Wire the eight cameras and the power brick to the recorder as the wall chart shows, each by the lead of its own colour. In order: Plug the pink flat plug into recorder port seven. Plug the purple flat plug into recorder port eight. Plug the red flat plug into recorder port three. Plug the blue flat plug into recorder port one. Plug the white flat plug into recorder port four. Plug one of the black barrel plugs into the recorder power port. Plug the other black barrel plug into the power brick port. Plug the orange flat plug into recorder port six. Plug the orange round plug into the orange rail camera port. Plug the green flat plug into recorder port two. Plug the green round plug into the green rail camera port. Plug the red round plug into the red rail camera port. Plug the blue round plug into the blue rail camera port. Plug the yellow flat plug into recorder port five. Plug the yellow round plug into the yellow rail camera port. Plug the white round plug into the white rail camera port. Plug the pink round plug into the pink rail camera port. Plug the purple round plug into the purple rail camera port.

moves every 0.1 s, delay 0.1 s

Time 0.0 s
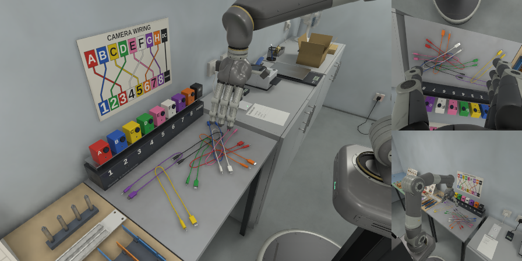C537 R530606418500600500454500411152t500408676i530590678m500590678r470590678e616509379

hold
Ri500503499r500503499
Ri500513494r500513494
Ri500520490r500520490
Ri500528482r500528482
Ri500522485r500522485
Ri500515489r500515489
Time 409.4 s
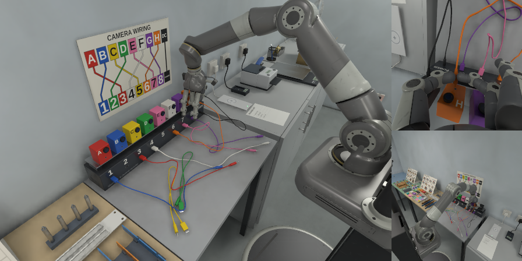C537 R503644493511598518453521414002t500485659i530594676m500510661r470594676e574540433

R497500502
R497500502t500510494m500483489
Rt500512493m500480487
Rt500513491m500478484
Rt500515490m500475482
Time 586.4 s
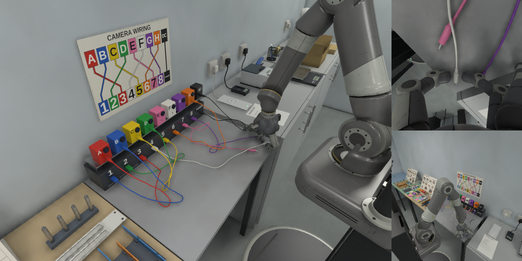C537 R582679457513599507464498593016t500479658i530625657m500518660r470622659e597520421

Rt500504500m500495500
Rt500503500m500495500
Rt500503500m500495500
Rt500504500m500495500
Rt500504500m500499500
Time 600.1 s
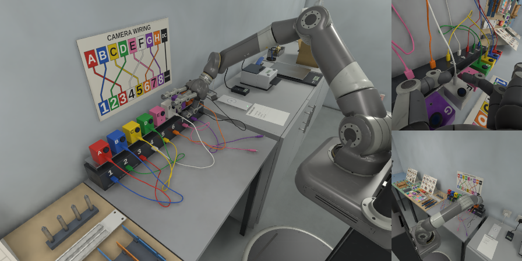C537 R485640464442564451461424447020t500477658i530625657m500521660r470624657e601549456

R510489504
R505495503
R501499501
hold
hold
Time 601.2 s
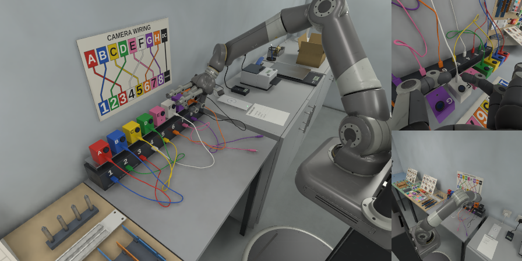C537 R494637463449580467446441440020t500477658i530625657m500521660r470624657e604530440

R531499485515517481500e495461442
R532501485510523484500e492467441
R532503485505529486500e493475447
R533505486503531488500
R532506486502531488500
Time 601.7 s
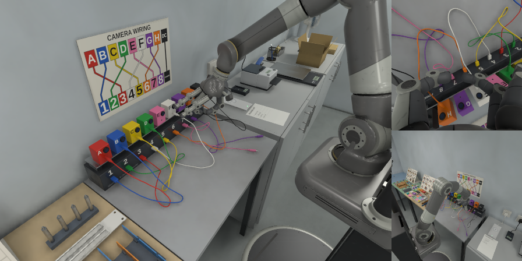C537 R512638455470595501411472463021t500477658i530625657m500521660r470624657e602514412

R531507486502531488500
R531509486502531488500
R531510488502532489500
R529511491501534492500
R527512493499536495500
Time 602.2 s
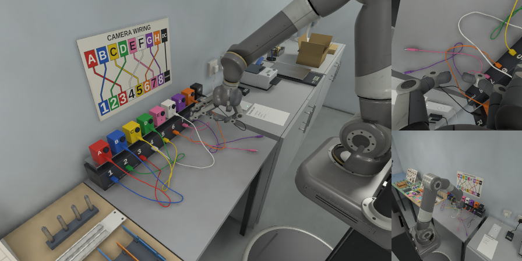C537 R530642449494599515403491522021t500477658i530625657m500521660r470624657e600511400

R525514494499536497500
R524515495499536498500
R524515496499537499500
R524514497499537499500
R524515497499536499500
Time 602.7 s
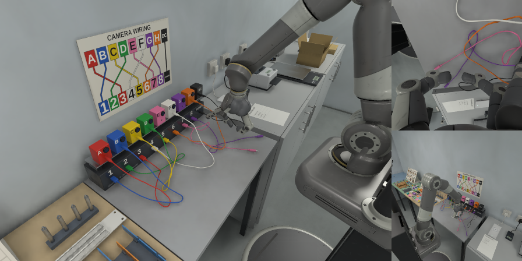C537 R545651446509599511447495584021t500477658i530625657m500521660r470624657e597512400

R523517497499535499500
R523520497499533499500
R524522498499529499500
R521523500500522499500
R518523500500516500500
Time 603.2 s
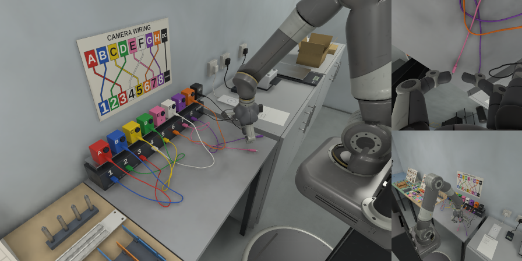C537 R557661445514599503499497600021t500477658i530625657m500521660r470624657e593515405

R513518501500512500500
R509512501500508500500
R504506500500504500500
R501502500
R500500500
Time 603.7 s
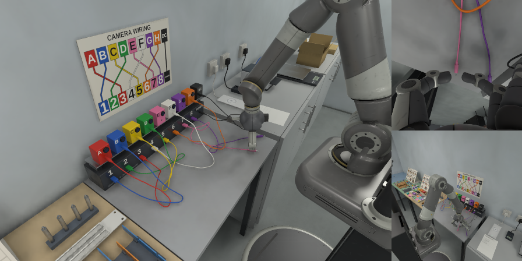C537 R563669445515599500516498599021t500477658i530625657m500521660r470624657e590517408

hold
hold
hold
hold
R499504500502506500500
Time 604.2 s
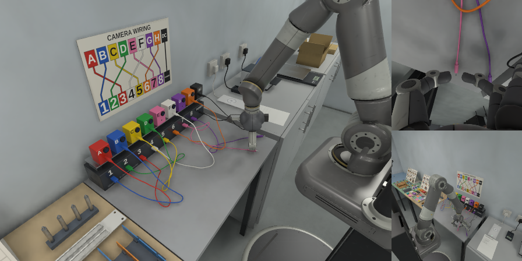C537 R563669445515599500516497599021t500477658i530625657m500521660r470624657e590516408

R499508500504512499500
R500509500505514498500
R500509500505513499500
R500511500503508499500
R500513500501503500500
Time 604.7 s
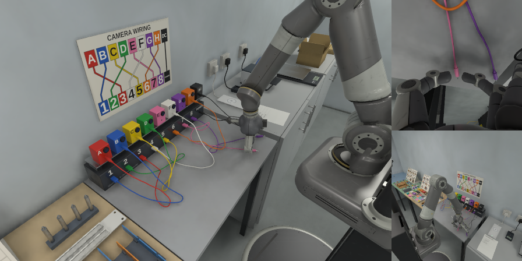C537 R562674445517598504537490593021t500477658i530625657m500521660r470624657e584519407

R500512500
R501510500
R500508500
R500506500
R500503500
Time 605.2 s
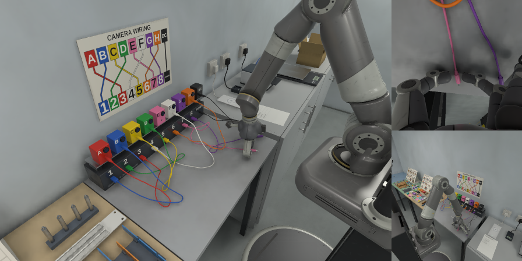C537 R562679445517598504537490592020t500477657i530625657m500521660r470624657e580522410

Rt500500501
hold
Rt500504501m500496500
Rt500504501m500495500
Rt500504501m500495500
Rt500503501m500495500
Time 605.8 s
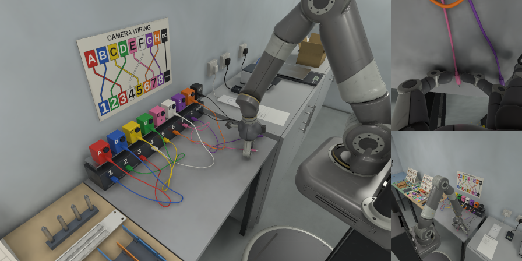C537 R562679445517599504537490592014t500480657i530625657m500517660r470624657e580522410

Rt500503501m500495500
Rt500503500m500495500
Rt500503500m500495500
Rt500504500m500498500
Rt500500499i500499501m500497498
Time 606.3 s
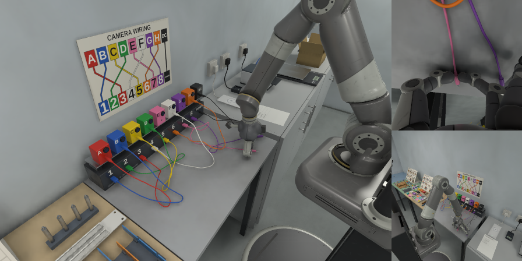C537 R562679445517599504537490592005t500484658i530625657m500512661r470624657e580522410

Rt500501499i500496504m500495497r500496504
R501500500t500502499i500494505m500493497r500494505
R500496500m500494497
R500492500t500503499r500496503
R500491500t500504498i500495504m500494497r500495504
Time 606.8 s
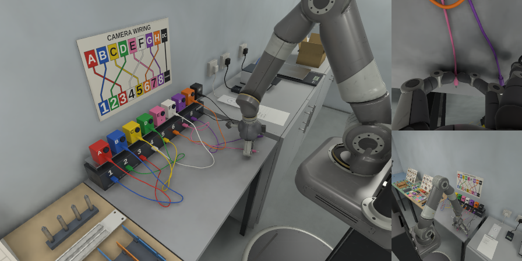C537 R562678445517598504537490592003t500484658i530619662m500510660r470619662e581521409

R500490500t500505498i500494505m500493497r500494505
R500488500i500493505m500493496r500493505
R500485500t500506497m500492496r500496503
R500483500m500491495
R500483500t500507496i500496503m500490494r500497502
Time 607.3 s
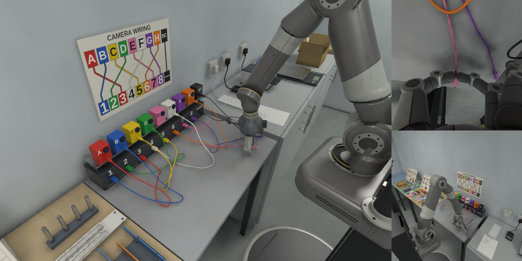C537 R562670445516599504537490592003t500484658i530611668m500510660r470612667e586517405

R500486500i500494504m500489494
R500489500
Rt500508495m500488493r500496502
Rt500509495i500497502m500487493r500495503
R500500500i500496502m500486492r500495503
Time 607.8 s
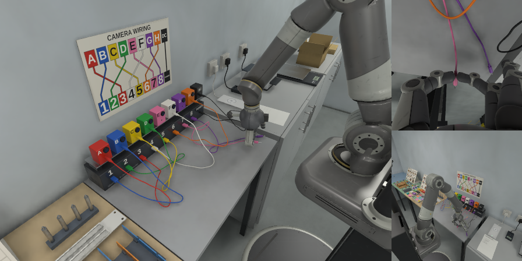C537 R562665445517599504537490592003t500484658i530606671m500510660r470607670e590515403

Rt500510494i500496502r500494503
hold
Ri500496502m500485491r500495502
R499499499500498500500t500511494m500483490r500496502
R497497494500492501500t500512493i500499500m500483489r500499500
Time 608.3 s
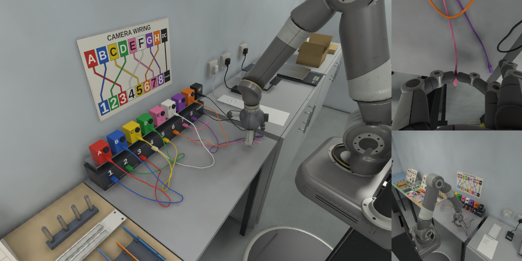C537 R562665445517598504537490592002t500484658i530600674m500510660r470599674e590515403

R495495489499486502500i500502499m500482489r500502499
R493493487499483502500t500513492i500503498m500481488r500504498
R492492487499481502500i500503498m500480488
R492493487499481503500m500479487
R491493487499482503500t500514491m500479486
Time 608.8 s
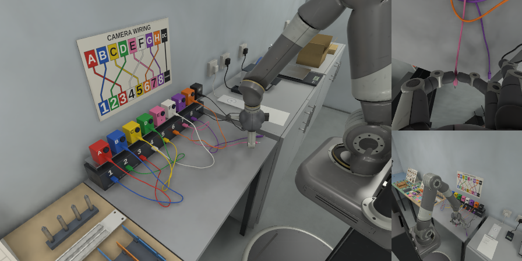C537 R559662439511599507508492599002t500484658i530602673m500510661r470602673e596512398

R490492488499482502500
R489492489498481502500t500515490i500499501m500478485r500499500
R489493490498481501500
R489492491499481500500t500516490i500497502m500476484r500498501
R488492491499481500500
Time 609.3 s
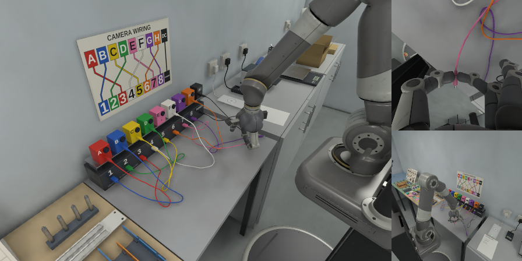C537 R552657432505600508468494595002t500484659i530601673m500510661r470601673e600510395

R488492491498482500500t500517489i500497501m500475483r500498501
R487493493498482500500
R486493494499481500500t500517488i500497501m500474481r500497502
R486493494499481500500
R485492495499482500500t500518487i500498501m500473480r500497502
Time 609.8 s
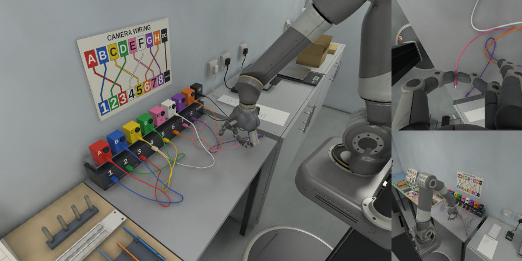C537 R545654428503600508439496579002t500485659i530598675m500510661r470598675e601510393

R485492496499482500500
R485493496499481500500
R485493497499481500500i500498501r500498500
R485493497499482500500
R484493498499481499500
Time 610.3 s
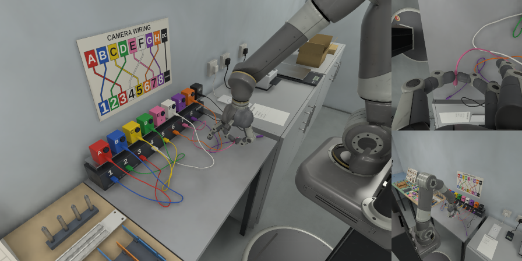C537 R537649426501600506415497552002t500485659i530596676m500510661r470595676e600510394

R484492499499481499500
R484493500500482499500
R485494500500482498500
R483493500500481498500
R483493501500481499500
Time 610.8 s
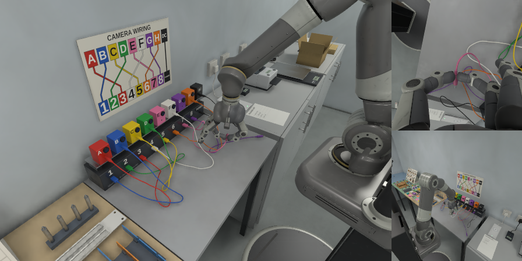C537 R528645425501600506402500518002t500485659i530595676m500510661r470594676e597511396

R484494501500481499500
R484494501500481499500
R484493501500482498500
R484493501500482498500
R484493502500481499500
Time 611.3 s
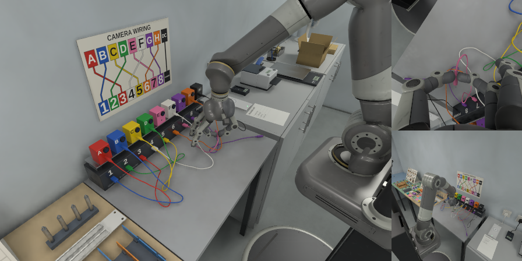C537 R519642426502600506402503481002t500485659i530595676m500510661r470594676e593513399

R485494502500482499500
R486494501500483499500
R487495500500486499500e495504508
R493497500500493499500
R499500501500498500500
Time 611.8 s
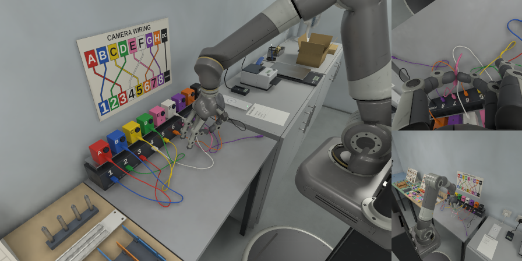C537 R511639426502600507412505452002t500485659i530595676m500510661r470594676e590515403

hold
hold
hold
R493499501500495499500
R486498502501490498500
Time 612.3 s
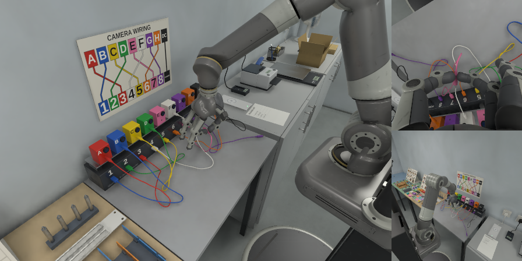C537 R511639426502600507413505451002t500485659i530595676m500510661r470594676e589516403

R480498502502486497500
R477498502502483497500
R475499503502482497500
R474499505502482497500
R474500506502485497500
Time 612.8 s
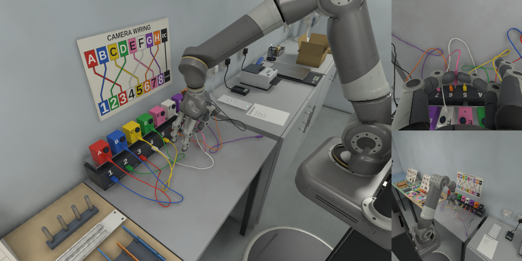C537 R499638428505599511432512427002t500485659i530595676m500510661r470594676e579522407

R474502506502488497500
R475504508503491497500
R477506511503494498500
R480507512502496499500
R482507514
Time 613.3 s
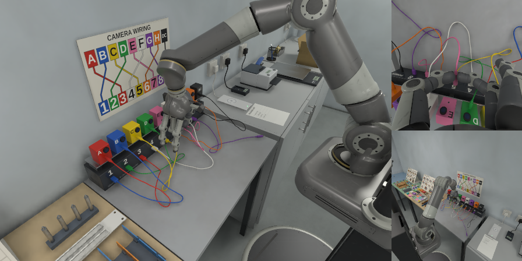C537 R485640433508598516448518416002t500485659i530595676m500510661r470594676e567531410

R485507515500499500500
R488507515
R491506515501500500500
R492504515501501499500
R492503514
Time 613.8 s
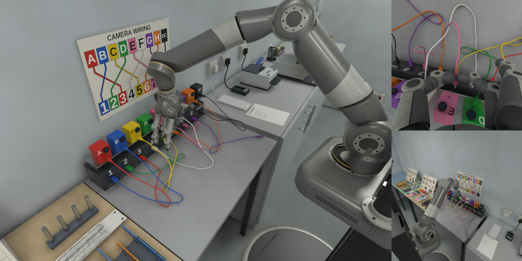C537 R478643441510598517449520416002t500485659i530595676m500510661r470594676e560538414

R494503513501500499500
R497501508
Rm500471479
hold
hold
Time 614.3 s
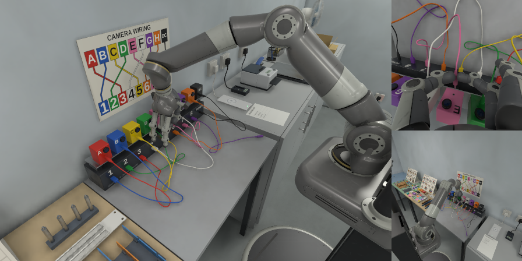C537 R475644445511598518449521416002t500485659i530595676m500510661r470594676e558541415

hold
R496499504500501500500
R492499507500501501500
R492500507
R494500505
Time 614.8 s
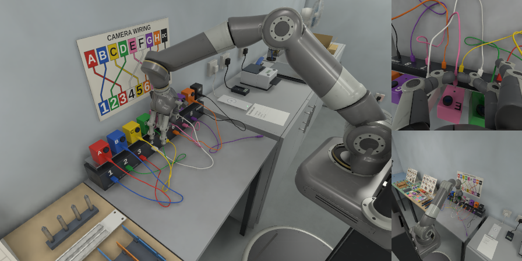C537 R473644447510598518449520417002t500485659i530595676m500510661r470594676e557543416

R496500503
R497500503
R497499503
R496499502
hold
